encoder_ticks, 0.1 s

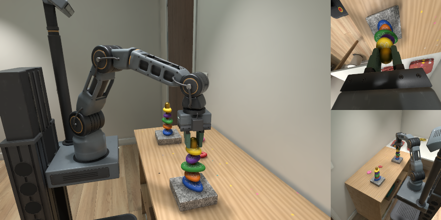R joints 42 26 83 0 72 53, 430 -334 1007, 0 0 -100, 100 -10 0, 28. Torso joints 435. Base. Camera 213 -891 1294, 21 93 -29, 97 -23 -2
2528,2341,2988,2049,2864,2656,28,435,0,0,2048

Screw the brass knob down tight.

2529,2341,2987,2049,2864,2984,0,435,0,0,2048
